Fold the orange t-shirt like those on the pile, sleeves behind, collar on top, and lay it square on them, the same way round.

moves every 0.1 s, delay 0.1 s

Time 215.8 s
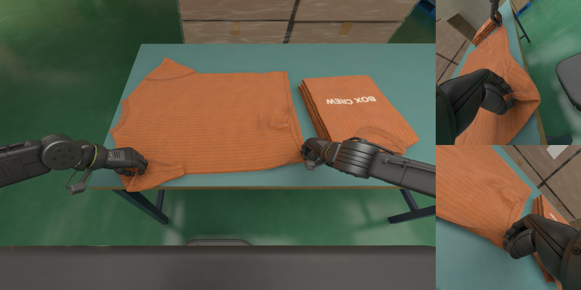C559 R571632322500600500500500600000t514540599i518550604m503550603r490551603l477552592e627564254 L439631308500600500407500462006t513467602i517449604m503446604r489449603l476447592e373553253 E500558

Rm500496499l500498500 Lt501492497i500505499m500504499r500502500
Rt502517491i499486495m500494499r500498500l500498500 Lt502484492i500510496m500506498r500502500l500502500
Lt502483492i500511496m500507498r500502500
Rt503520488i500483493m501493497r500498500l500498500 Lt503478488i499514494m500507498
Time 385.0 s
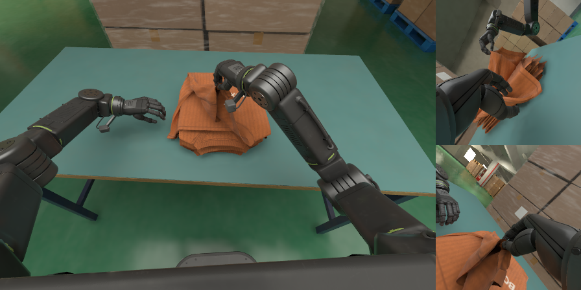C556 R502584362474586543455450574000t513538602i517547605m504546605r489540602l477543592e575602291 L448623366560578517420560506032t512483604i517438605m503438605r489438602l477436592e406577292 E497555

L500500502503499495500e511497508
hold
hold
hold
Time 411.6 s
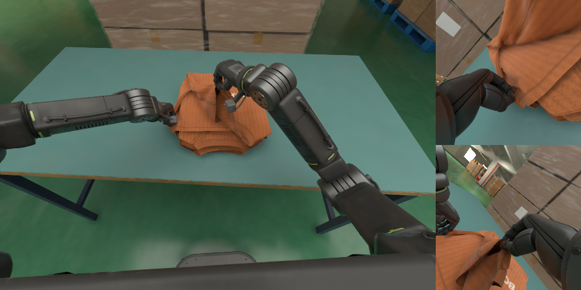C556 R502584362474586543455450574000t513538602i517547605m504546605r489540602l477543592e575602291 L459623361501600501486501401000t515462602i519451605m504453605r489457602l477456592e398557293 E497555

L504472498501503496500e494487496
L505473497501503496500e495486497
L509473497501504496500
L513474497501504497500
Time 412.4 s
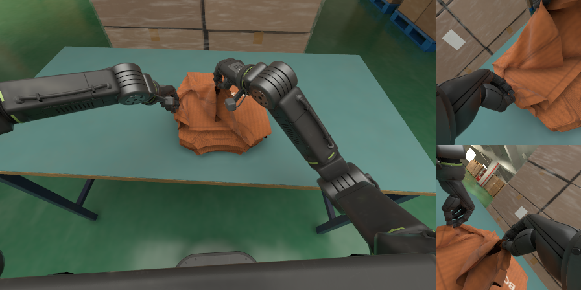C556 R502583362474586543455450574000t513538602i517547605m504546605r489540602l477543592e575601292 L467605360510599502478504402000t515462602i519451605m504453605r489457602l477456592e397549292 E497555

L525499497501506497500
L527500497501506497500
L528502497501506497500
L527502496500505498500e516502512
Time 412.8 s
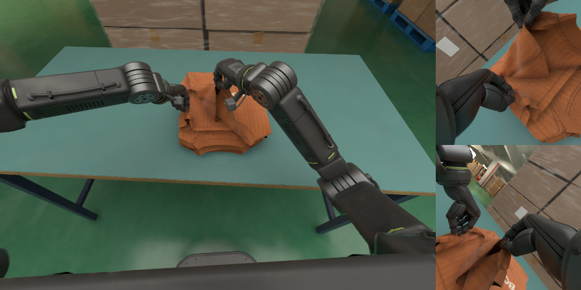C556 R502583362474586543455450574000t513538602i517547605m504546605r489540602l477543592e575602292 L476605359513599502472506404000t515462602i519451605m504453605r489457602l477456592e400550294 E497555

L526505496500504498500e515501511
L525508496500503499500e516503511
L523512497
L521515497500502500500
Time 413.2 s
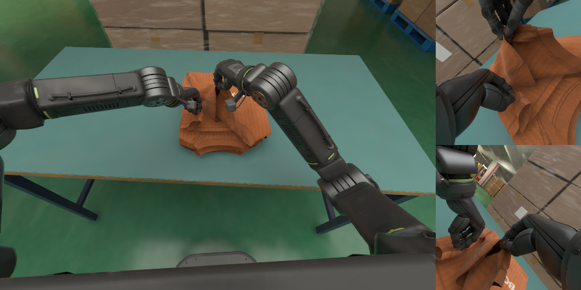C556 R502584362474586543455450574000t513538602i517547605m504546605r489540602l477543592e575602292 L485608358515599501467506406000t515462602i519451605m504453605r489457602l477456592e405551298 E497555

L518515497
L513512497501502500500
L507508498
L503503498
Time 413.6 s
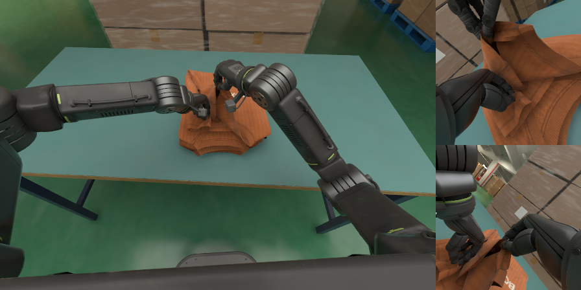C556 R502584362474586543455450574000t513538602i517547605m504546605r489540602l477543592e575602291 L490613358515599501466506406000t515462602i519451605m504453605r489457602l477456592e409555301 E497555

hold
hold
hold
L499501499
L498502499
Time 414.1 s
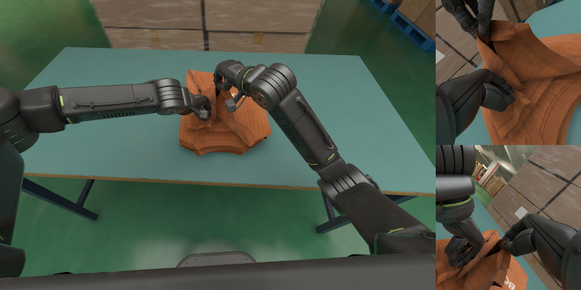C556 R502584362474586543455450574000t513538602i517547605m504546605r489540602l477543592e575602291 L491613358515599501465507406000t515462602i519451605m504453605r489457602l477456592e410556301 E497555

L496504500
L495505500
L495505500
L496504499
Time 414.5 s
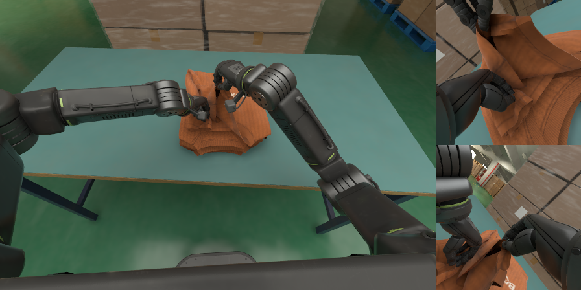C556 R502584362474586543455450574000t513538602i517547605m504546605r489540602l477543592e575602291 L489615358515599501465507406000t515462602i519451605m504453605r489457602l477456592e409556301 E497555

L498502499
hold
hold
hold
Lt502475485i498519492m500509496
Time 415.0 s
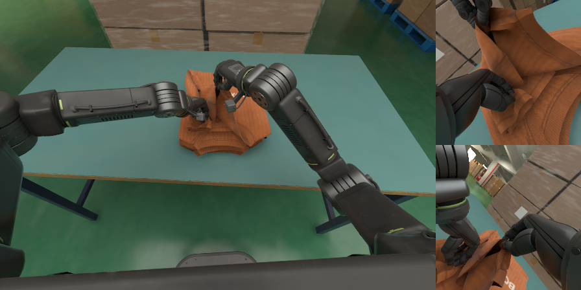C556 R502584362474586543455450574000t513538602i517547605m504546605r489540602l477543592e575602291 L489616358515599501465507406000t515462602i519451605m504453605r489457602l477456592e409557300 E497555

Lt500487494i498512496m499505498r500498500l500497500
Lt499504501i500503499m499499500r500494500l500496500
L500499498t500509503i502500500m500497501r500493500l500496500
Lt499510503i501499500l500495500
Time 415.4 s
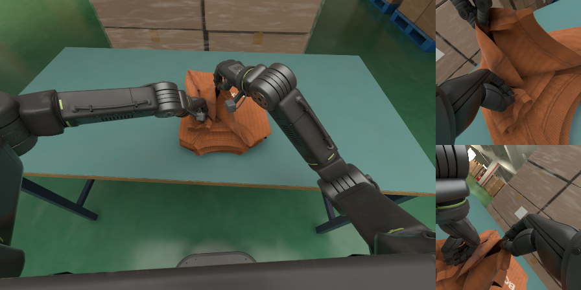C556 R502584362474586543455450574000t513538602i517547605m504546605r489540602l477543592e575602291 L489616358515599501465507406000t514464602i517451605m503452605r489453602l477453592e409557300 E497555

Lt499509502l500496500
L500499499i501497500m500497500r500497500l500495500
Lt500502500i500498500l500496500
hold
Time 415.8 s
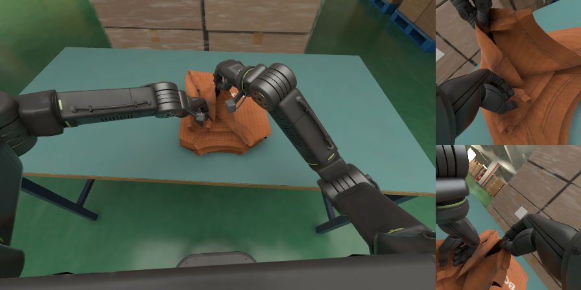C556 R502584362474586543455450574000t513538602i517547605m504546605r489540602l477543592e575602291 L489616358515599501465507406012t512473605i518449605m504449605r489449602l477447592e408557300 E497555

hold
Lt500502500i500497500m500498500r500498500l500498500
L500498498l500498500
Li500498500
hold
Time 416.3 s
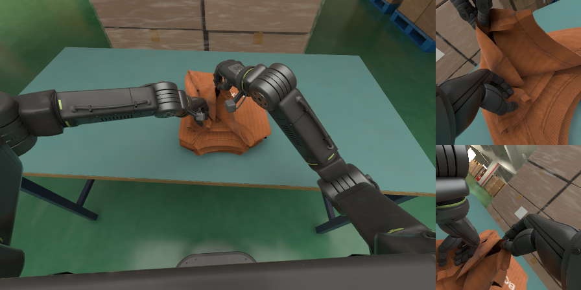C556 R502584362474586543455450574000t513538602i517547605m504546605r489540602l477543592e575602291 L489616358515599501465507406016t512475605i518446605m504446605r489446602l477444592e408557300 E497555

Lt500503500i500498500m500497500r500497500l500497500
hold
Ll500498500
hold
Lt500502500i500497500m500498500r500498500l500498500
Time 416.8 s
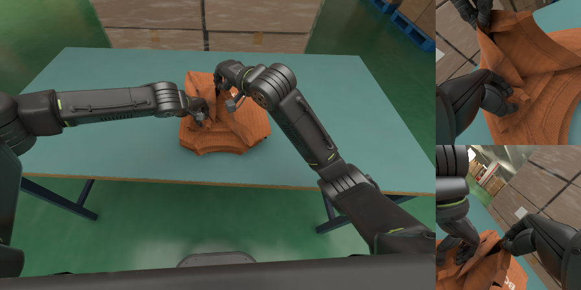C556 R502584362474586543455450574000t513538602i517547605m504546605r489540602l477543592e575602291 L488615357515599501465507406021t512478605i518444605m504444605r489443602l477441592e408557300 E497555

hold
Li500498500
L501499498
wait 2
L500499499
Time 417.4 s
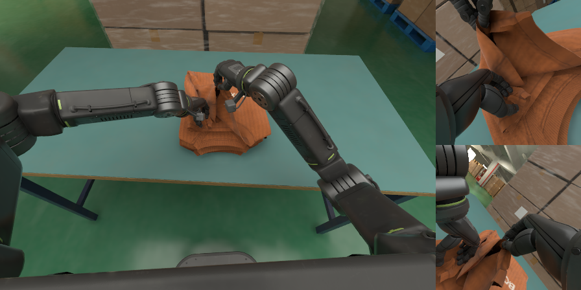C556 R502584362474586543455450574000t513538602i517547605m504546605r489540602l477543592e575602291 L489615357515599501465507406025t512479605i518441605m504442605r489441602l477440592e408557300 E497555

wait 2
L500496499
L500493499
L500488498
L500485498
L499483498
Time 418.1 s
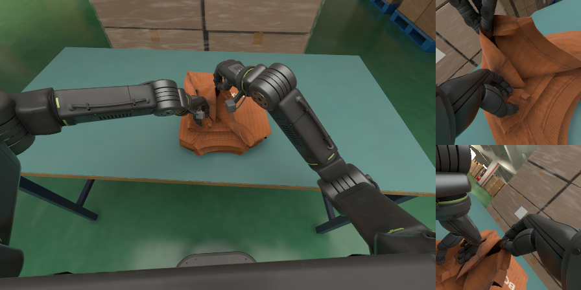C556 R502584362474586543455450574000t513538602i517547605m504546605r489540602l477543592e575602291 L489613357515599502465507406025t512479605i518441605m504442605r489441602l477440592e408556300 E497555

L499483498500501499500
L497483497
L495483497500502499500
L493483497500502500500e493489496
